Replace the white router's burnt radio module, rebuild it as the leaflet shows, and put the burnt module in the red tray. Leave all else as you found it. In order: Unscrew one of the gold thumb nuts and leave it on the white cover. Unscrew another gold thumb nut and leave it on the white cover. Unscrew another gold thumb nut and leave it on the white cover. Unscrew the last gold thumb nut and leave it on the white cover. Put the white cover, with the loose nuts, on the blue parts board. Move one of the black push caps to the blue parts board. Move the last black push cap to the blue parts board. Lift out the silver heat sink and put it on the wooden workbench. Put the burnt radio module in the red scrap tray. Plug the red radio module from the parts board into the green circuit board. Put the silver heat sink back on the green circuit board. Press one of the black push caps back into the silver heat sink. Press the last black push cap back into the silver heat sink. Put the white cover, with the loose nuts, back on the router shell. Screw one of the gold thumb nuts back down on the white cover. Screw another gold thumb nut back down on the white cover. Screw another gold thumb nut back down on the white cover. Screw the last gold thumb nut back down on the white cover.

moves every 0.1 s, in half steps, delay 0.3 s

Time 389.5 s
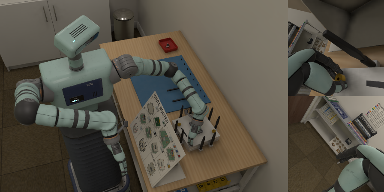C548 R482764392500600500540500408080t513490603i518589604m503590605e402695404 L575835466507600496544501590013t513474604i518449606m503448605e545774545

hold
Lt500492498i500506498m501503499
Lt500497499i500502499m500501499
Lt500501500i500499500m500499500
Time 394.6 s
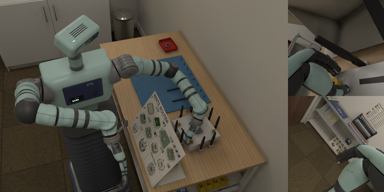C548 R483764392500600500540500408080t513490603i518589604m503590605e402695404 L572835465507600495554501584029t513482604i517440605m504441605e545774543

L516496489t497493500
L514496508t499493499
L513496526t500497500
L506496531t501500500
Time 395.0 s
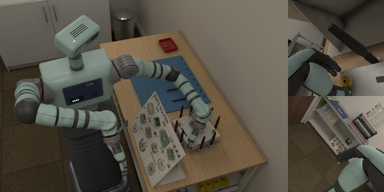C548 R483764392500600500540500408080t513490603i518589604m503590605e402695404 L576835461506600495554501584033t513485605i517440605m504440605e547775538

L493496530
L480496526t500501500
L472496524
L473496528
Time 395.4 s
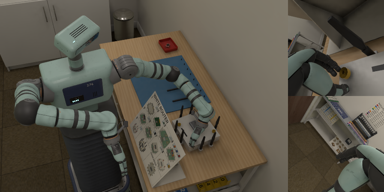C548 R482764392500600500540500408080t513490603i518589604m503590605e402695404 L578835465507600495554501584028t513481604i517440605m504440605e546774541

L479498526
L487498505m500505499
L492498477m500505499
L493498463m500503499
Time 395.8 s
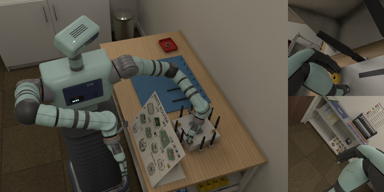C548 R482764392500600500540500408080t513490603i518589604m503590605e402695404 L573835470507600495554500584031t513482604i517440605m504436606e544773548

L497496460m500501500
L508494468m500499500
L518494478
L519496482
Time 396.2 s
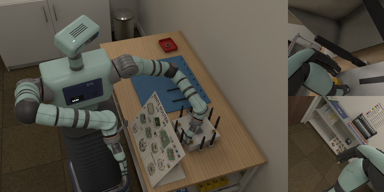C548 R483764392500600500540500408080t513490603i518589604m503590605e402695404 L572835465507600495554501584029t513481604i517440605m504441605e545774543

L516496487t497493499
L514496508t498493499
L513496526t500497499
L506496531t501500500
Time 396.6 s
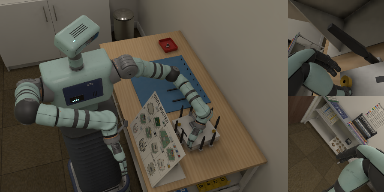C548 R483764392500600500540500408080t513490603i518589604m503590605e402695404 L576835461506600495554501584033t513485605i517440605m504440605e547775538

L493494530
L480496526
L472498524
L473496528
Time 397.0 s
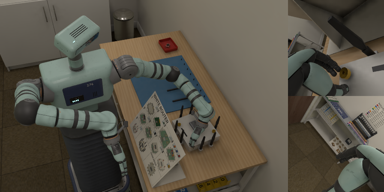C548 R482764392500600500540500408080t513490603i518589604m503590605e402695404 L578835465507600495554501584028t512481604i517440605m504440605e546774542

L479498526
L487498505m500505499
L492498477m500505499
L493498463
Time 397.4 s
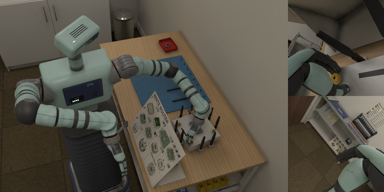C548 R482764392500600500540500408080t513490603i518589604m503590605e402695404 L573835470507600495554500584031t513481604i517440605m503436606e544773548

L497496460m500500501
L508494468m500499500
L518494478m500499500
L519496482t496496500
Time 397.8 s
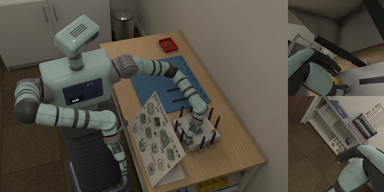C548 R483764392500600500540500408080t513490603i518589604m503590605e402695404 L572835465507600495554501584029t513481604i517440605m503441605e545774543

L514496489t496493499
L500496512t497493499
L488496533
L487494529t501498500
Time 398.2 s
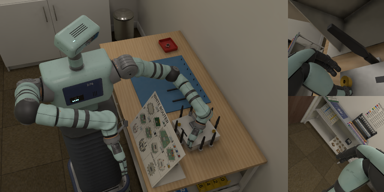C548 R483764392500600500540500408080t513490603i518589604m503590605e402695404 L576835461506600495554501584033t513486605i517440605m503440605e547775538

Lt501500500
Lt501501500
hold
hold
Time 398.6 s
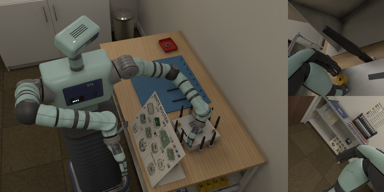C548 R482764392500600500540500408080t513490603i518589604m503590605e402695404 L575835465507600495554501584028t511480604i517440605m503440605e545774543

hold
L487496494
L479496488502502500500
L493496485
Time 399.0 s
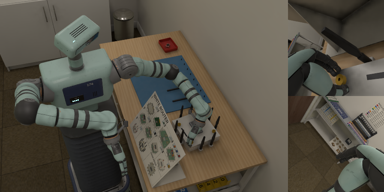C548 R483764392500600500540500408080t513490603i518589604m503590605e402695404 L575835465507600495554501584029t512481604i517440605m503440605e546774543

L515496481t501498500
L519496480t500496500
L514496487t499494500
L514496508t499494500
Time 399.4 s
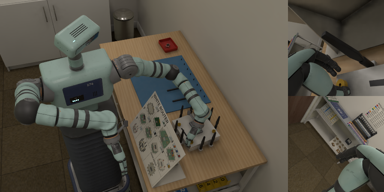C548 R482764392500600500540500408080t513490603i518589604m503590605e402695404 L574835463507600496554500584033t514486605i517440605m503440605e546775540

L515496526t500497500
L506494531t499500500
L493496530t500501500
L480496526
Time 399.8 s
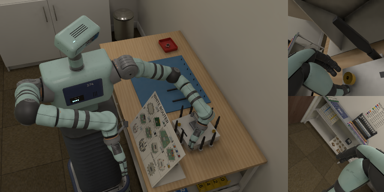C548 R483765392500600500540500408080t513490603i518589604m503590605e402695404 L578835462506600496554500584028t513481605i517440605m503440605e547775538

L470498524t500501500
L473498528
L479498526500500500500
L487496505m501505499
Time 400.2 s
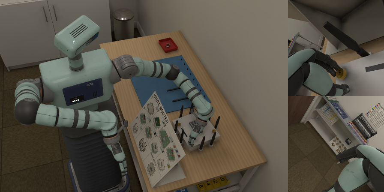C548 R482764392500600500540500408080t513490603i518589604m503590605e402695404 L576835468507600496554500584031t513481605i517437605m503438605e545773544

L492498477m500506499
L493498463
L497496460m500501500
L508496468m500499500
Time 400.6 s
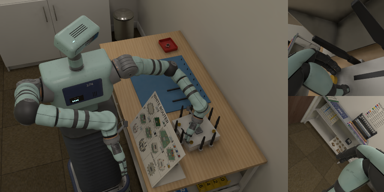C548 R482764392500600500540500408080t513490603i518589604m503590605e402695404 L573835470507600496554500584030t512482605i517440605m504439605e544773546

L518496478
L519494482t498496499
L514496489t498494499
L514496508t499493499
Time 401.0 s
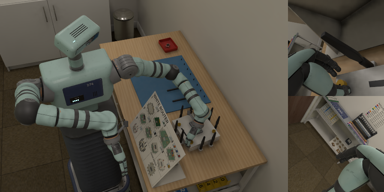C548 R483764392500600500540500408080t513490603i518589604m503590605e402695404 L574835463507600496554500584034t515486605i517440605m504440605e546775540

L515496526t500497500
L506496531t500500501
L493496530t500501500
L480496526t500501500
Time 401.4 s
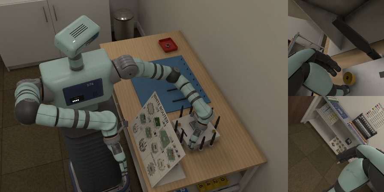C548 R482764392500600500540500408080t513490603i518589604m503590605e402695404 L578835463507600496554500584028t513480604i517440605m503440605e547775538

L470496524
L473496528
L479498526
L487498505m501505499
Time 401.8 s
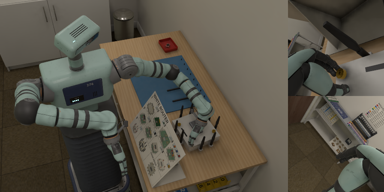C548 R482764392500600500540500408080t513490603i518589604m503590605e402695404 L576835468507600496554500584031t512481604i517437605m503438605e545773545

L492498477m500506499
L493498463
L497496460m500501500
L508494468m500499500
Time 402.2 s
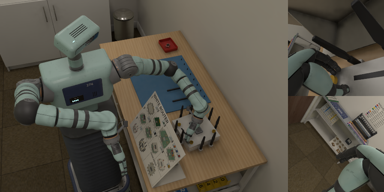C548 R482764392500600500540500408080t513490603i518589604m503590605e402695404 L572835470507600496554500584029t512481604i517440605m504439605e544773546

L518496478
L519496482
L514496489t497494499
L514494508t498493499
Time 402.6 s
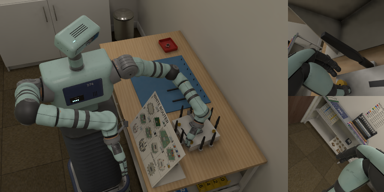C548 R483764392500600500540500408080t513490603i518589604m503590605e402695404 L574835463507600496554500584034t515486605i517440605m504441605e546775540

L515494526t500497499
L506496531t501500500
L493496530
L480496526e495486527
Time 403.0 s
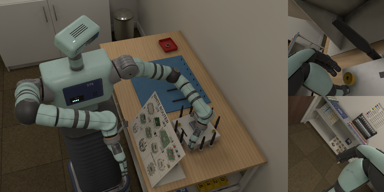C548 R483764392500600500540500408080t513490603i518589604m503590605e402695404 L578835462507600496554500584028t512481604i517440605m503440605e547775539

L470498524e491488530
L473498528
L479498526
L487498505
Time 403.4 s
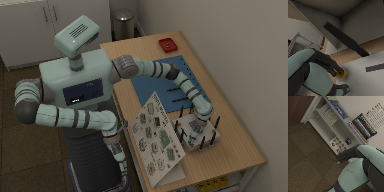C548 R482764392500600500540500408080t513490603i518589604m503590605e402695404 L576835468507600496554500584031t513481604i517437605m503439605e545772545

L492496477m500505499
L495496462
L497496462m500501500
L506496468m500499500
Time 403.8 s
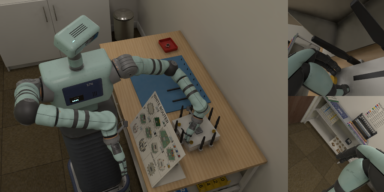C548 R482764392500600500540500408080t513490603i518589604m503590605e402695404 L572835470507600496554500584029t513481604i517440605m503439605e545772546

L518496476
L519496482
L514496489t496493499
L514496508
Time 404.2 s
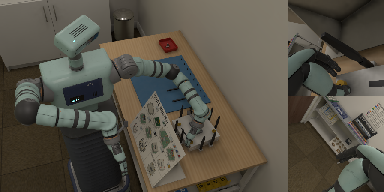C548 R483764392500600500540500408080t513490603i518589604m503590605e402695404 L574835463507600496554500584034t516486605i517440605m503440605e547774540

L513496526
L506496531t501500500
L493496530
L480496526
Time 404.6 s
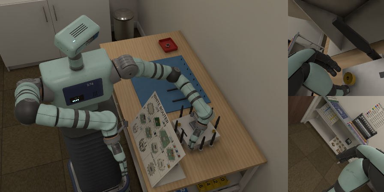C548 R483764392500600500540500408080t513490603i518589604m503590605e402695404 L578835462507600496554500584029t512481604i517440605m503440605e547774539

L472496524
L473498528
L480498524
L497496494m501506499
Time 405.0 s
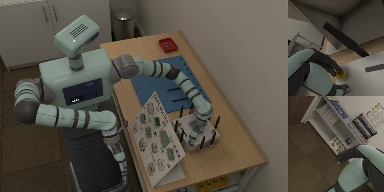C548 R482764392500600500540500408080t513490603i518589604m503590605e402695404 L576835468507600496554500584031t513481604i517437605m503438605e545772545

L511496463
L510498468m500504499
L501496486m500502500
Lm500499500
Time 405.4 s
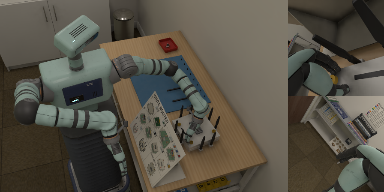C548 R482764392500600500540500408080t513490603i518589604m503590605e402695404 L574835467507600496554500584029t513481604i517440605m504439605e546773544

hold
hold
hold
L498498500500496500500
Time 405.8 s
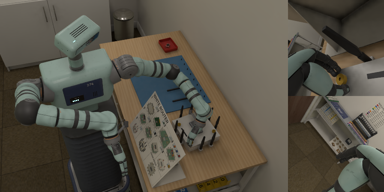C548 R483764392500600500540500408080t513490603i518589604m503590605e402695404 L575835465507600496554500584029t513481604i517440605m504440605e546773542

L498498500500490500500
L498498500500482500500
L498496500500474500500
L496496503500468498500
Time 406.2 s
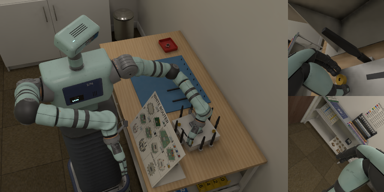C548 R482764392500600500540500408080t513490603i518589604m503590605e402695404 L575835465507600496552500585029t513481604i517440605m504440605e546773543

L496496503500468498500
L496496501498468500500
L498498500498468500500
L498498500500468500500
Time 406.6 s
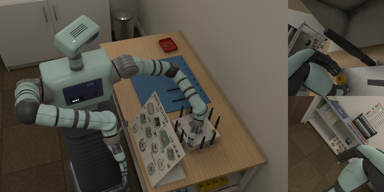C548 R482764392500600500540500408080t513490603i518589604m503590605e402695404 L575835465508600498534500594029t513481604i517440605m504440605e545772547

L496498499500470500500
L496498501500478500500
L498496502500488498500
L498496502500494498500
